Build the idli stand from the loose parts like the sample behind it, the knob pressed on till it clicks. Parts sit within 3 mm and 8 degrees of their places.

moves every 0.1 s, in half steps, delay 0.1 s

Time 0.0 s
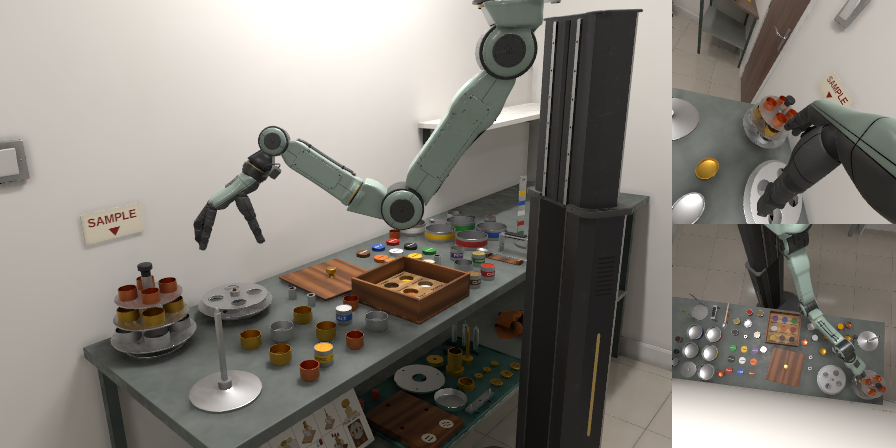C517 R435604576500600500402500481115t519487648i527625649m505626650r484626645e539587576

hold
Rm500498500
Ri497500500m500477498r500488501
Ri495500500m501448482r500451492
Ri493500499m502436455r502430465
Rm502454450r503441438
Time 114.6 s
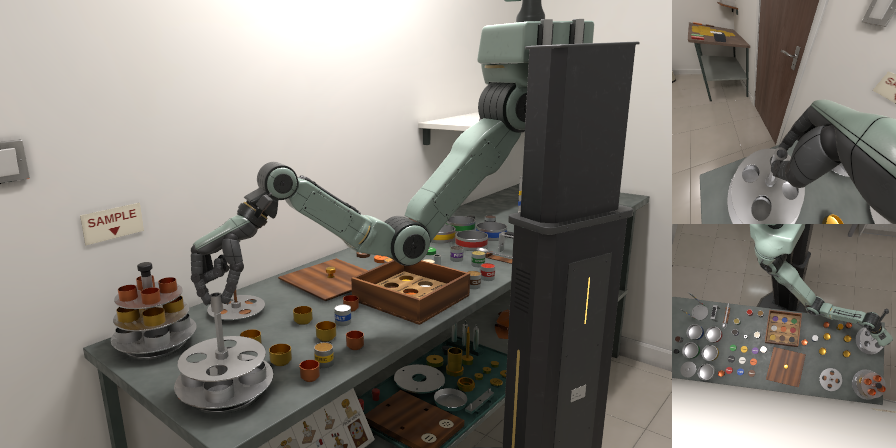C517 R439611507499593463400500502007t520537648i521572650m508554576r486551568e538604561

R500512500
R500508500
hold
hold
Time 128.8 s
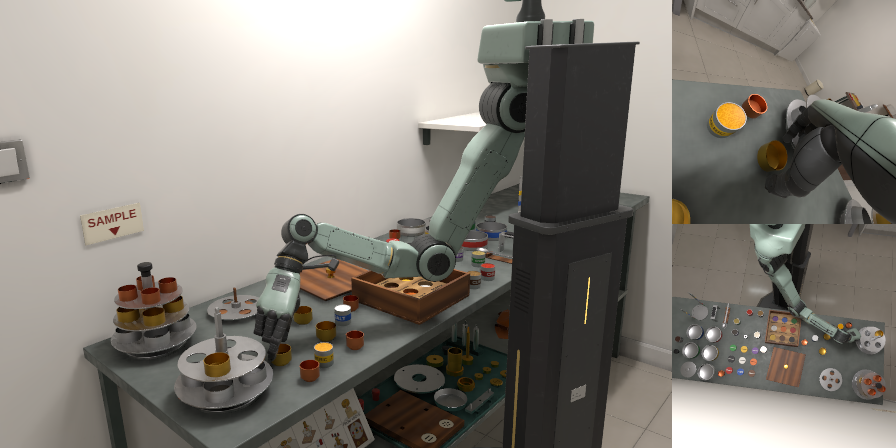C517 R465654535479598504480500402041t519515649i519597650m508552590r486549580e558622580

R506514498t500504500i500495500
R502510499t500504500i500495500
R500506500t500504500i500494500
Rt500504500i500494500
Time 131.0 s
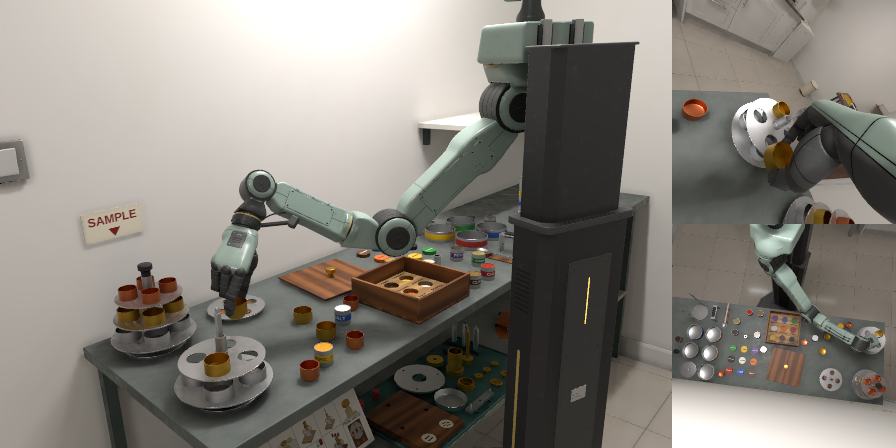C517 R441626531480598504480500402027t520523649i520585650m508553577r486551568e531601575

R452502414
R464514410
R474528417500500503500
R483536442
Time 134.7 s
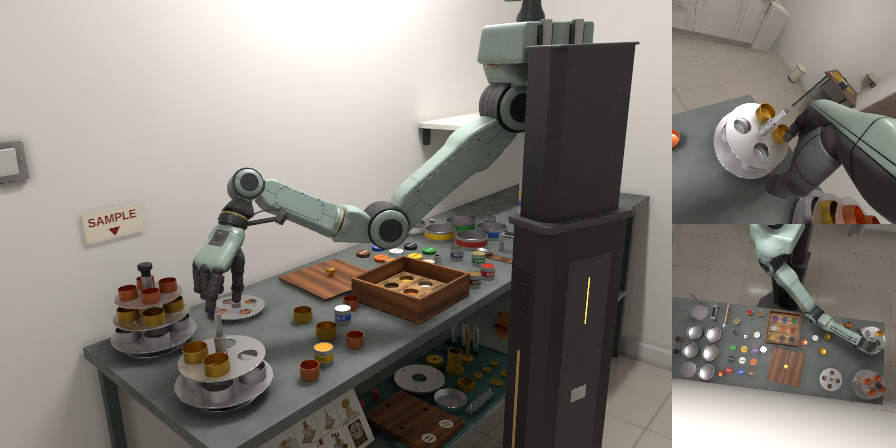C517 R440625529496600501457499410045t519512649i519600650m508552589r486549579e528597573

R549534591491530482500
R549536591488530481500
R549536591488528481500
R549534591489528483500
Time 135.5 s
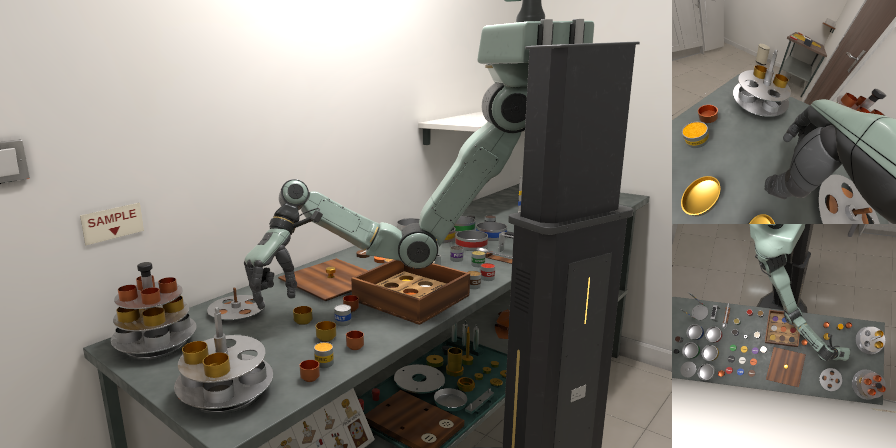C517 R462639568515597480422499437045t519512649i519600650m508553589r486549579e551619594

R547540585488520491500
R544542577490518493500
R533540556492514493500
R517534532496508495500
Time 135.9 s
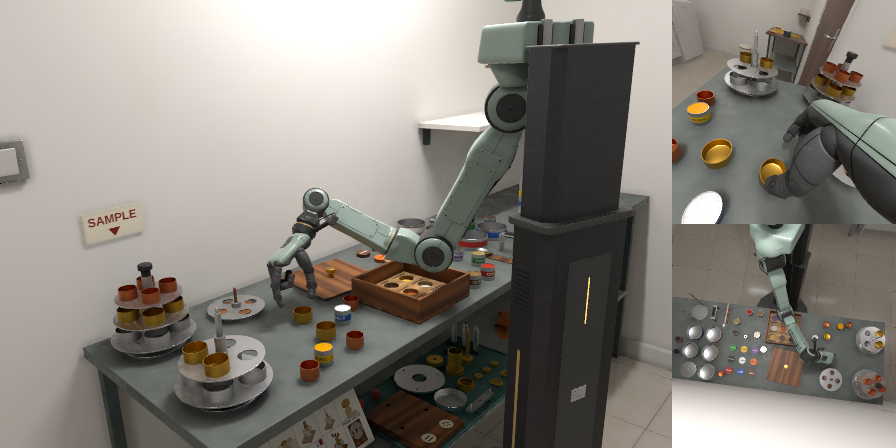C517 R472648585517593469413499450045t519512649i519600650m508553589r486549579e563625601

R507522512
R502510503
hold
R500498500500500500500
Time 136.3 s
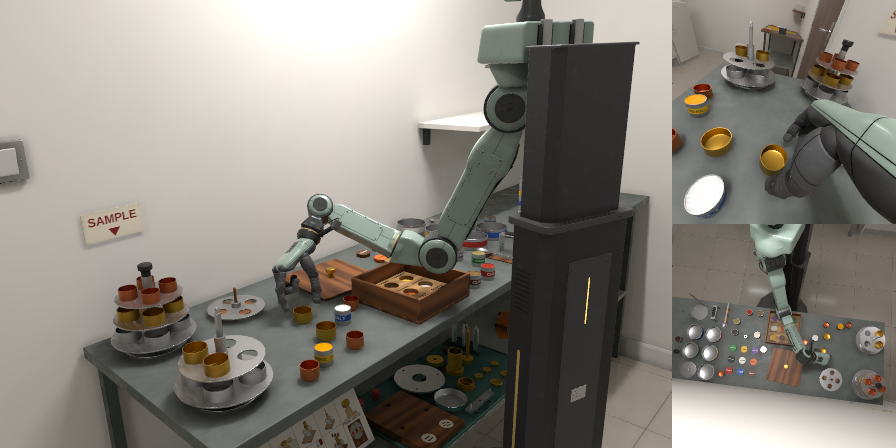C517 R474652588518593467412500452045t519512649i519600650m508553589r486549579e566626602

hold
R500500500
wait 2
R504512495t500501500
R507522490t500504500i500496500
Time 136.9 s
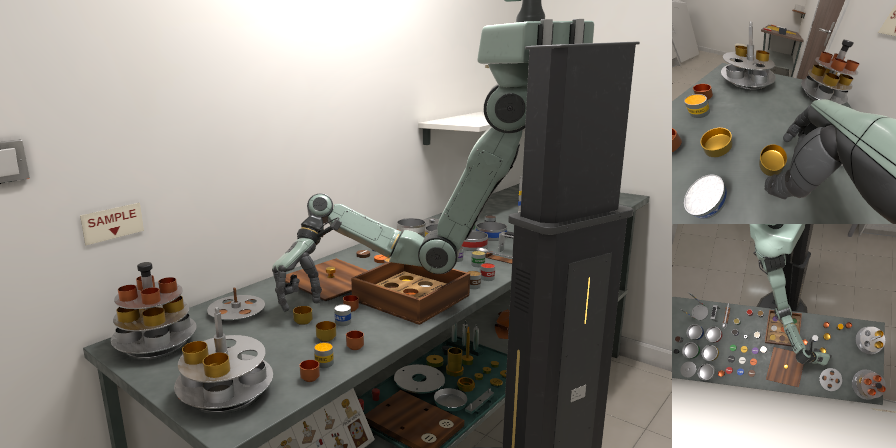C517 R474651588518593467412500452045t519512649i519600650m508553589r486549579e566626602

R506522488t500505500
R504518489i500496500
R504514495t500504500i500495500
R502510499t500504500i500495500
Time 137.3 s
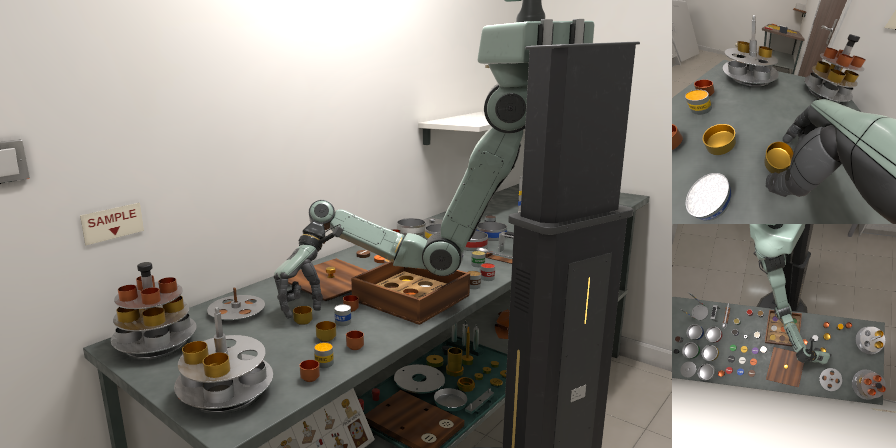C517 R475656586518593467412500452039t519516649i520596650m508553589r486549579e569627600

Rt500504500i500495500
R500502500t500504500i500494500
R500502500t500504500i500494500
Rt500504500i500494500
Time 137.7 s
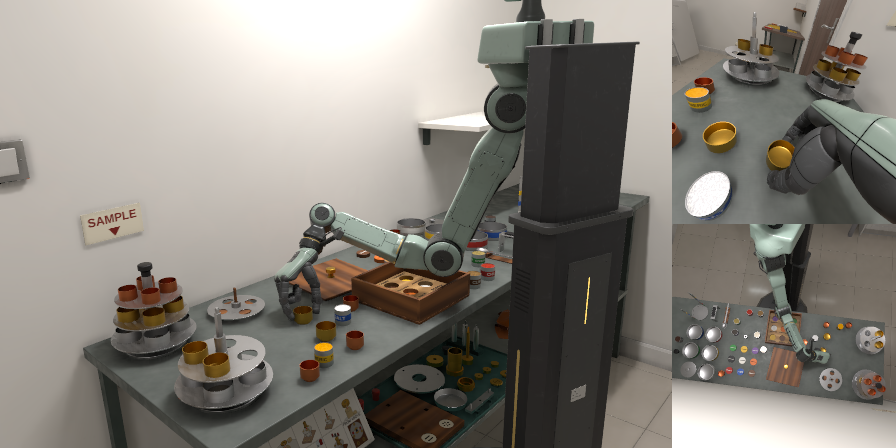C517 R475657585518593467412500452032t519521649i520590650m508553589r486549579e569627600

Rt500500499i500498500
Rt500503499i500495499
R500498500t501508499i501492498m500500497r500500497
R500484500t501511499i501489498m500500496r500500496
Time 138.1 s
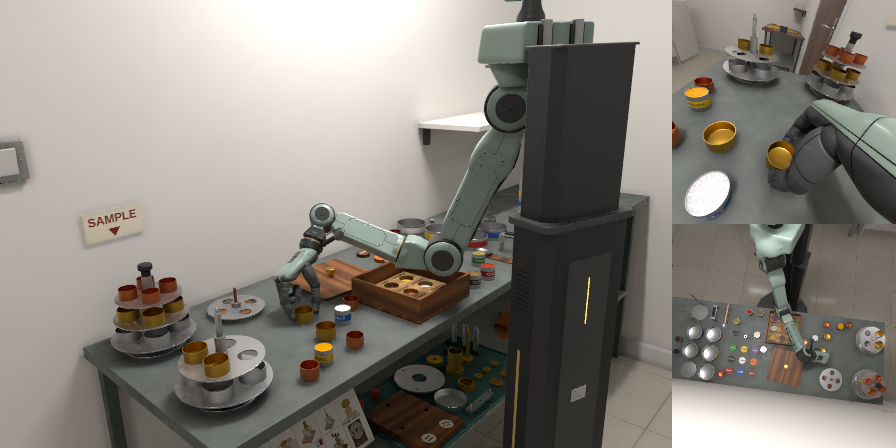C517 R475658585518593467412500452029t519522648i520587650m508553589r486549579e569627600

R499468498
R492454483t501511498m500500496r500500497
R482450463500502500500m500500496r500500497
R468452439500514500500m500500496r500500497
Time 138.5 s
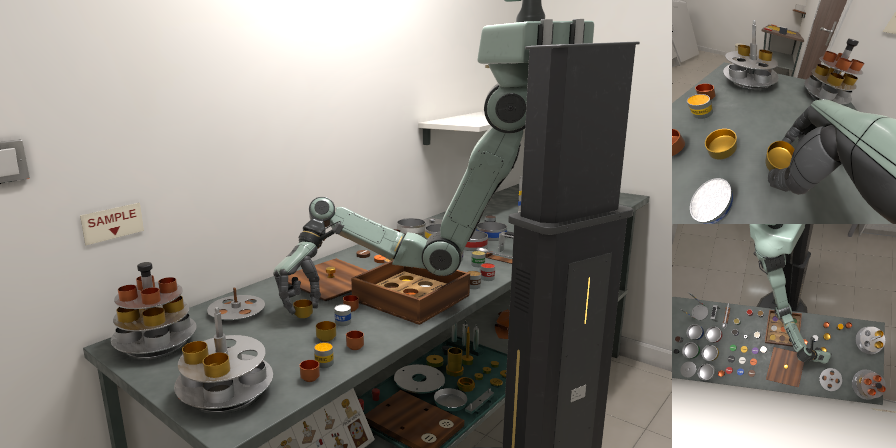C517 R474652584518593467412500452027t519523649i520586650m508553585r486549575e568627600

R458458422499528498500i501489498m500500496r500501497
R458464416500534500500t501510499m500500496r500501497
R462468421500536500500
R467472424498536501500m500501497r500501497
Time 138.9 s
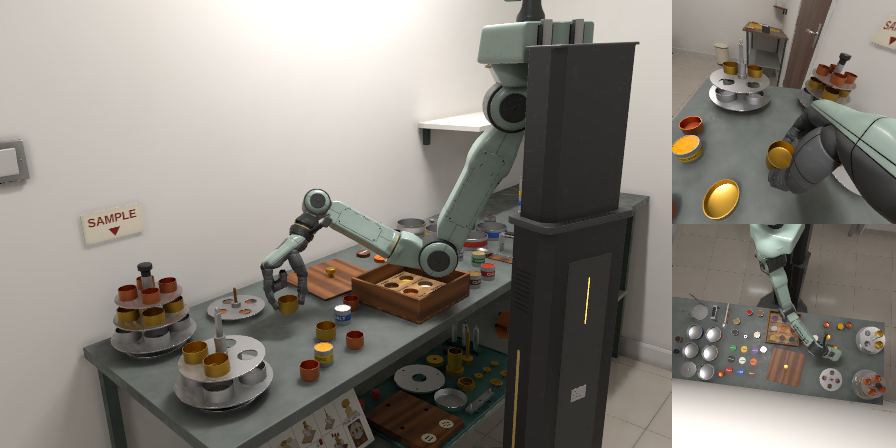C517 R466642568512593465405501468027t519523648i519586650m508553579r486549571e564626594

R471476426500536503500
R477478427500536503500
R480478427498536501500m500500499r500502499
R483480428500538500500
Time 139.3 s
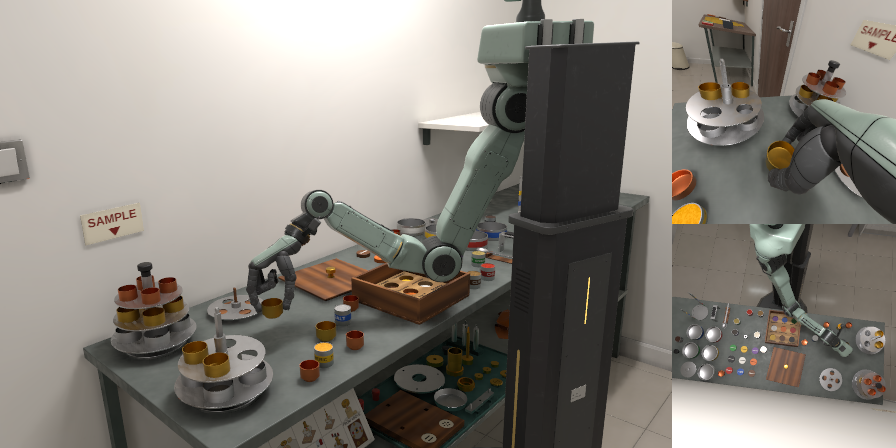C517 R459637552502593463400500495028t519523649i519586650m508554577r486550568e564625586

R485480428501538502500
R490480424501536502500
R492482420500536500500
R494484416500536500500
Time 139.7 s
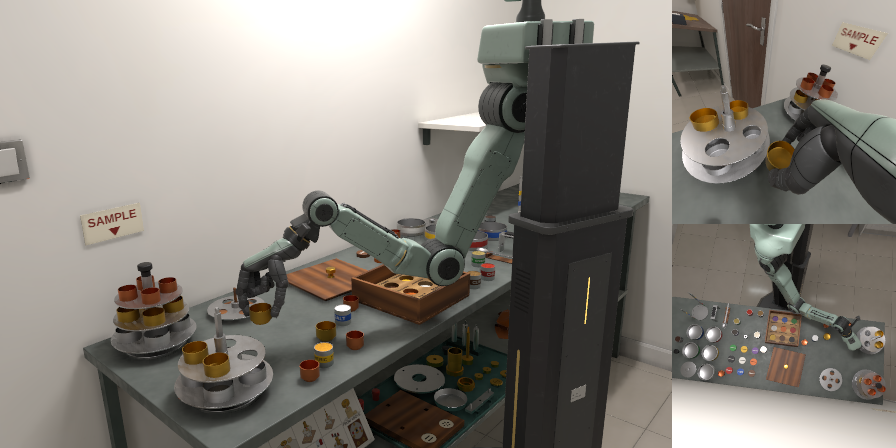C517 R455632535491593464403500523028t519523649i519586650m508554576r486552568e562624576

R494486414500536500500
R495496411500534500500
R496506412500530500500
R498520438500522500500
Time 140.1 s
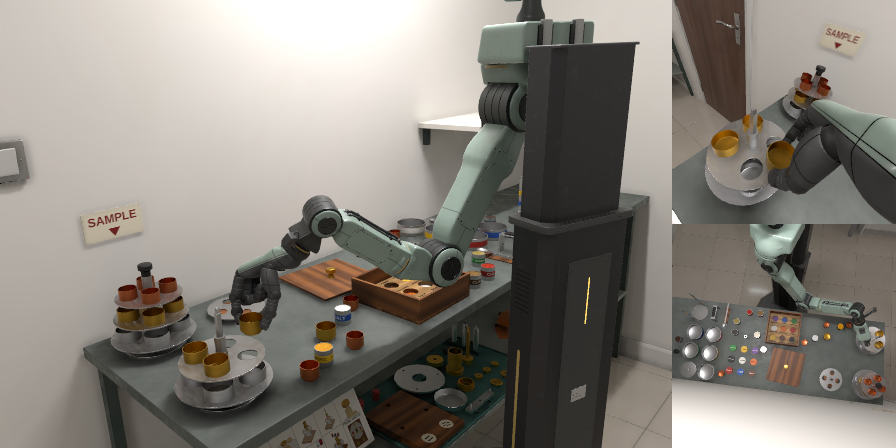C517 R454630516482593467413500549028t519523649i519586650m508554576r486552568e558619562

R499528468498514501500
R500522490498508501500
hold
hold
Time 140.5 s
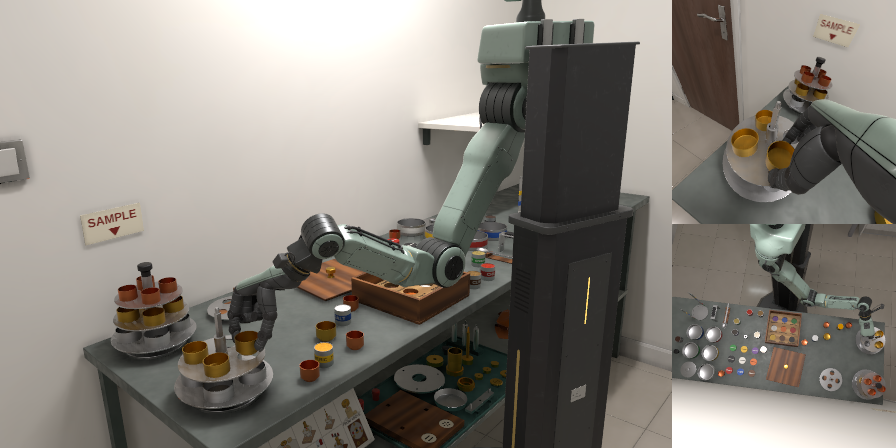C517 R453635507478593470420500559028t519523649i519586650m508554576r486552568e558616556

hold
hold
R497504500
R496508498
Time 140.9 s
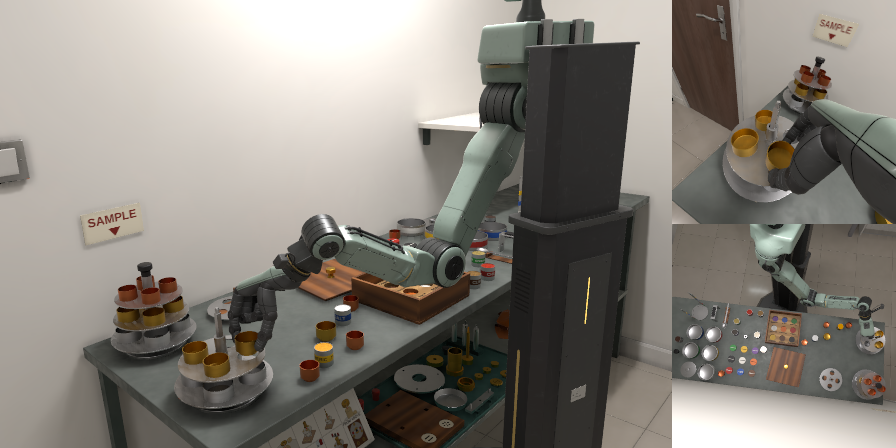C517 R453635507477593470420500559028t519523649i519586650m508554576r486552568e558616556

R498512497
R500514497
R500512500
R500508500
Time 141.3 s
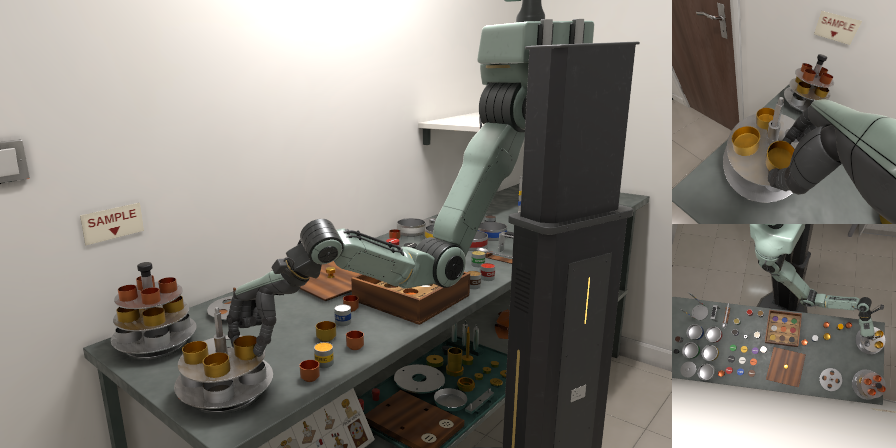C517 R452637507478593470420500559028t519523649i519586650m508554576r486552568e558616556

hold
R501502502
hold
R500500500
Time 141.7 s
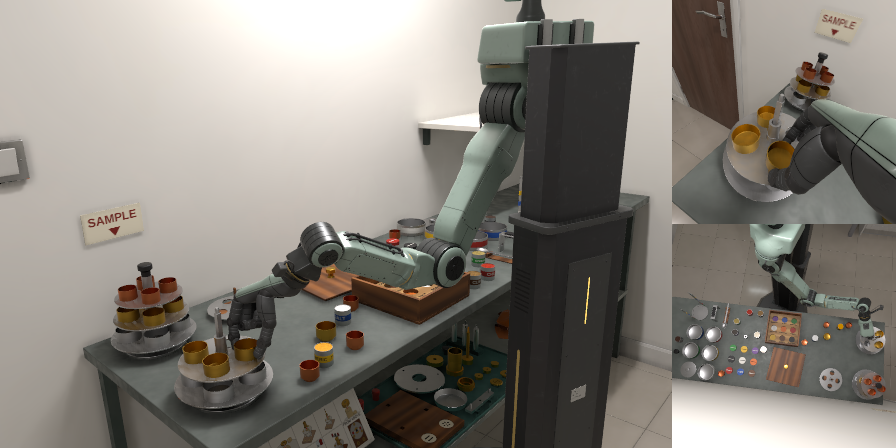C517 R452638507478593470420500559028t519523649i519586650m508554576r486552568e558616556

hold
Rt500511498
hold
hold
Rt500505499i501494499
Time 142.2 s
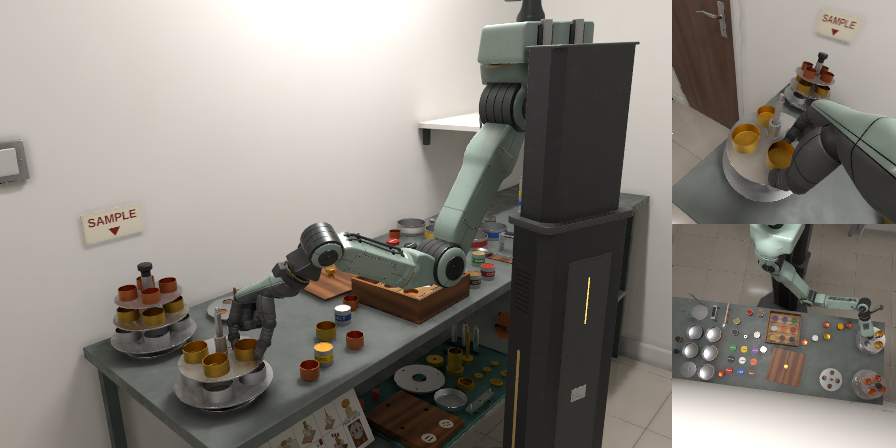C517 R452639507478593470420500559027t519523649i519586650m508554576r486552568e558616556

Rt501500500i500499500
Rt501499500i500501500
hold
R501496502t500499500i500501500
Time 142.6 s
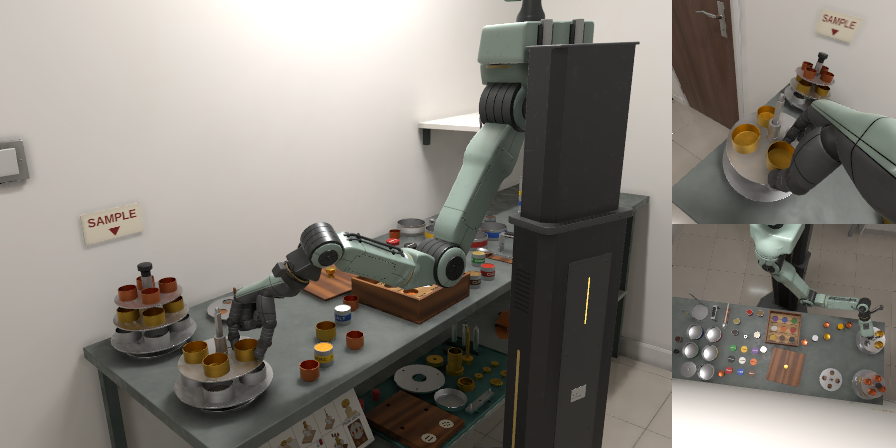C517 R452639507478593470420500559030t519521649i519587650m508554576r486552568e558616556

R501492502t500499500i500501500
R500474500t500495500i500505500m500500501r500500501
R504458505500498500500t500493500i500509500m500499506r500498505
R524466535502492499500t500490500i500511500m500500507r500499506
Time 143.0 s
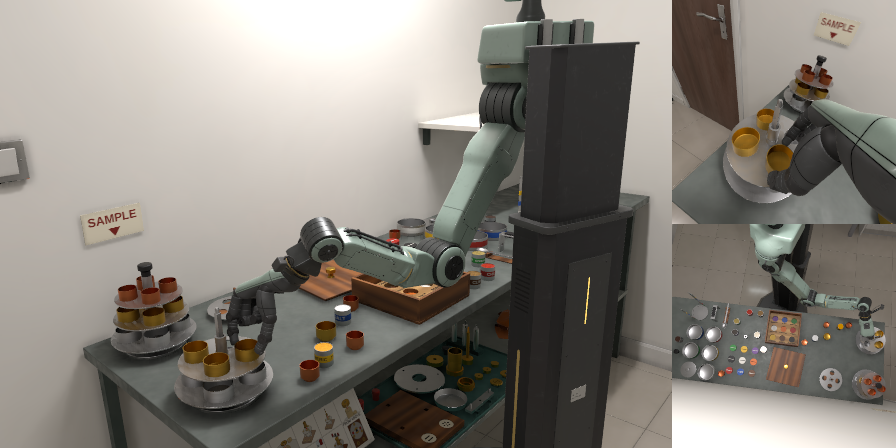C517 R453635507477593469419500559034t519519649i519591650m508554576r486552568e558616556

R544488567503484498500t500494500m500500507r500499506
R554506584506478495500t500498500m500500507r500499506
R558518589509474496500m500499506r500498505
R557526587509472496500r500498504
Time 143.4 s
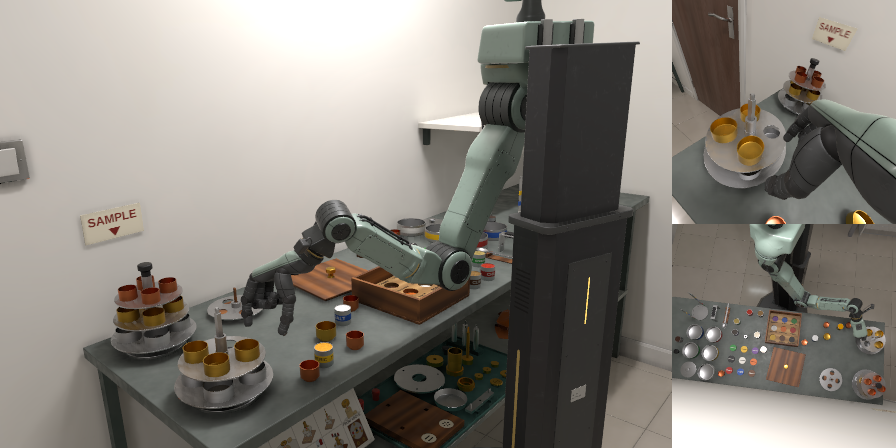C517 R462633522483594470412500548045t519512649i519600650m508553586r487550577e563622564

R556528586509472496500m500500502
R556528586511470494500
R556528586511470494500
R556528586510472497500
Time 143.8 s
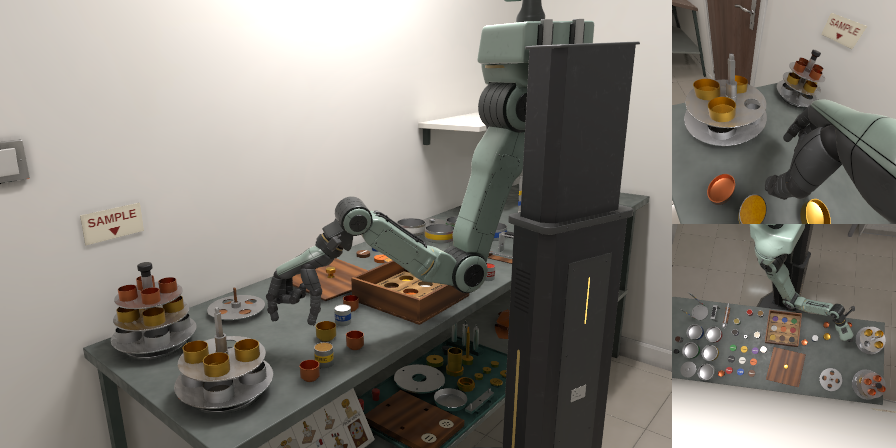C517 R475639541493596475404500527045t519512649i519600650m508552589r487548579e576629577

R556530583510474497500
R552534578509476498500
R547538572507480500500
R533536550506486498500
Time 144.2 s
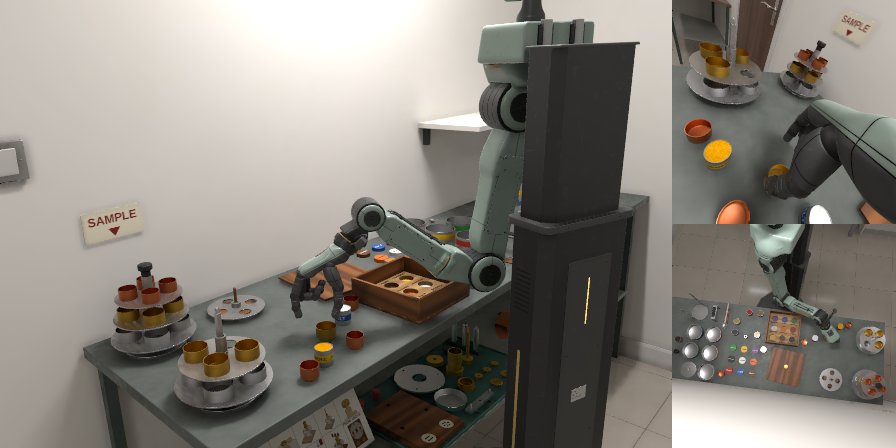C517 R487646559498598480400499508045t519512649i519600650m508553589r487548579e590633587

R519532528503492498500
R509520511502496499500
hold
hold
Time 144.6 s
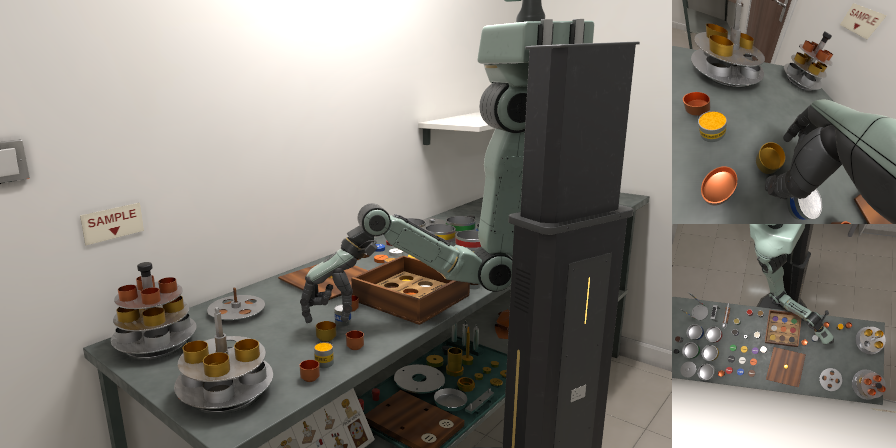C517 R491651565500598482400500502045t519512649i519600650m508553589r487548579e598634589

hold
hold
R499512496t500504500i500497500
R497522490t500506500i500496500
R499524488i500496500
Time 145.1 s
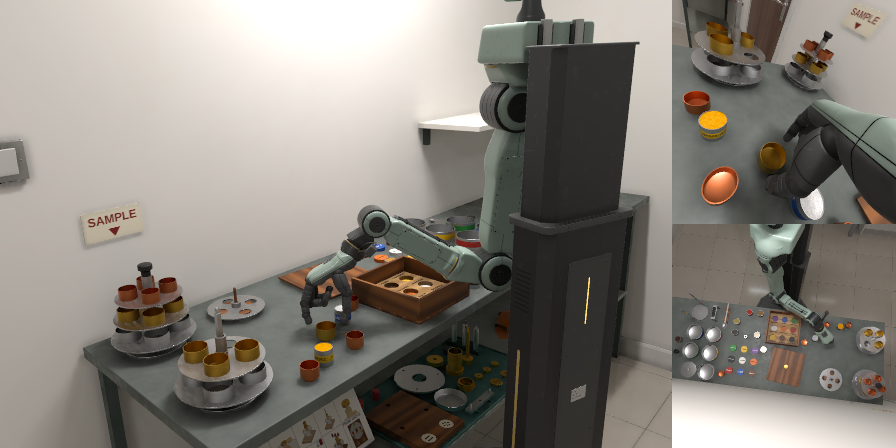C517 R491653564500598482400500502042t519514649i519599650m508553589r487548579e598634589

R500520487t500504500i500495500
R501514492t500504500i500495500
R500510497t500504500i500495500
Rt500504500i500494500
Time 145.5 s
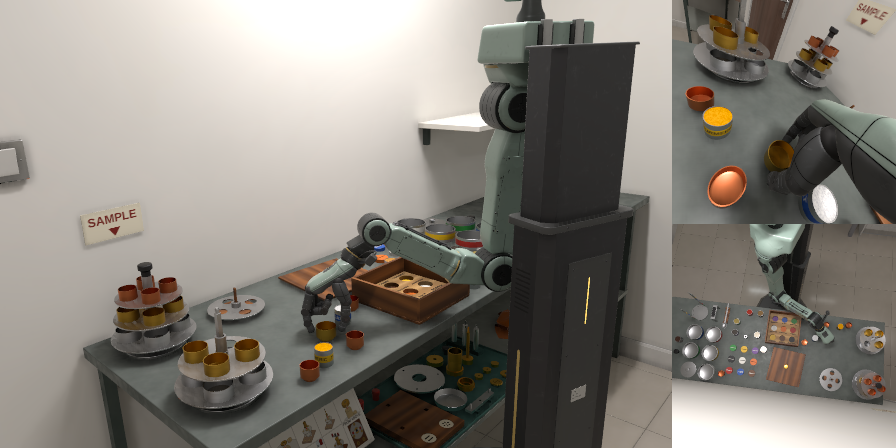C517 R491657562500598482400500502034t519520649i519593650m508553589r487548579e600634589

R500502500t500503500i500494500
Rt500503500i500494500
Rt500504500i500497500
Rt501502500i501496499
Rt501506499i501493498m500500498r500500498
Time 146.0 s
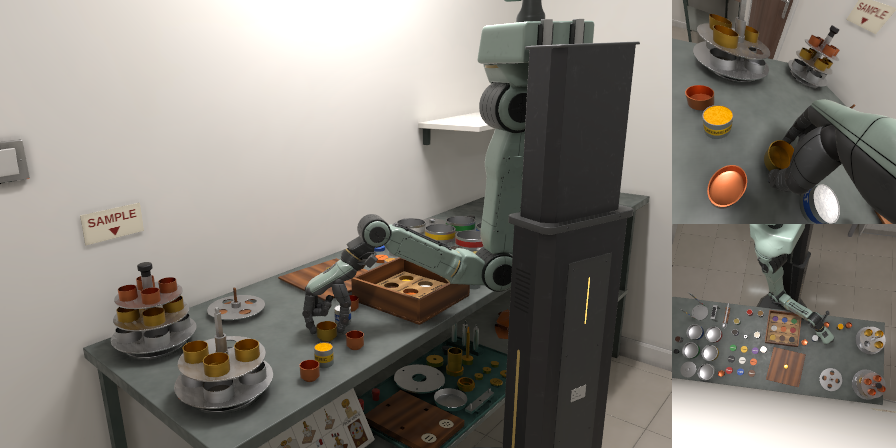C517 R491657562500598482400500502028t519523649i519588650m508552589r487548579e600634589

R498498501t501510499i501489498m500500496r500500496
R500486500t501510498
R499472498t501511498m500500496r500500496
R494458489i501490498m500500496r500500497
